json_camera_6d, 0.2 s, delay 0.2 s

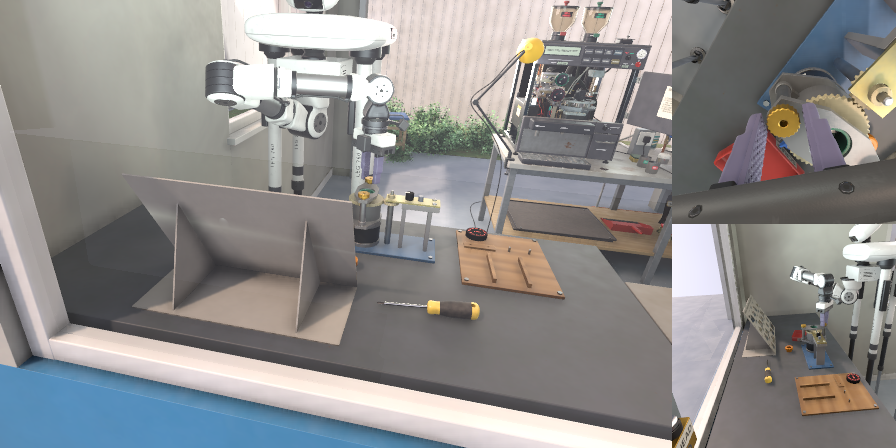R 92 -125 1090, -4 90 43, 62 36 -70, 33. Base. Camera 517, 4 -90 -43
{"arm": {"position": [0.092, -0.125, 1.090], "rotation": [0.784, -0.235, 0.574, 0.619, 0.361, -0.698], "gripper": 0.033}, "base": [0.000, 0.000, 0.000]}

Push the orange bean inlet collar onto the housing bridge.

{"arm": {"position": [0.092, -0.133, 1.086], "rotation": [0.784, -0.235, 0.574, 0.619, 0.360, -0.698], "gripper": 0.033}, "base": [0.000, 0.000, 0.000]}
